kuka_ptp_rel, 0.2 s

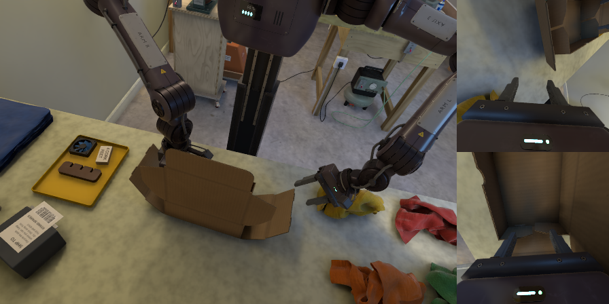R joints 87 19 -118 85 -60 -1 62, 476 -84 83, 0 0 -100, 100 8 0, 70. L joints 76 77 -118 101 -37 25 96, 358 284 80, -1 -61 -79, -28 -76 59, 60. Torso joints 853. Base. Camera 897 148 741, -66 -15 -74, -34 93 12

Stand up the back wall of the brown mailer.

R: PTP_REL {A1 0.03, A2 0.07, A3 0.01, A4 0.18, A5 -0.01, A6 -0.09, A7 0.08}
R: GRIP(69.9)
L: PTP_REL {A1 -3.78, A2 -6.78, A3 3.50, A4 -10.47, A5 3.24, A6 6.13, A7 11.04}
